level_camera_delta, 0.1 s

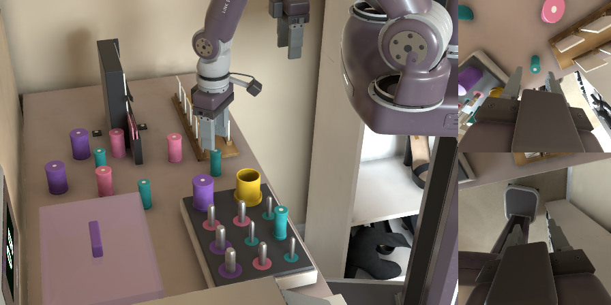R 135 595 1312, 1 100 0, -28 0 96, 56. L -30 738 1164, 1 100 -1, 44 0 90, 50. Base. Camera 1616, 0 56 83, 100 0 0

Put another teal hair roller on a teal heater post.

R500500500 L501515500
